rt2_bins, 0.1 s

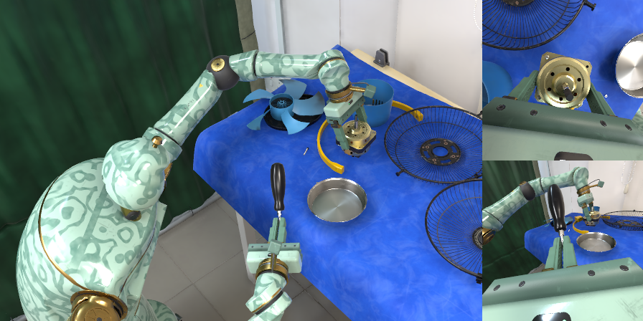R 569 38 154, 0 100 -3, 99 1 10, 5. L 730 411 85, 28 -17 -94, -53 -85 0, 84. Camera 741 -851 1253, -18 69 -70, 98 14 -12

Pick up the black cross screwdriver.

0 128 128 128 128 128 128 255 128 128 128 128 128 128 84
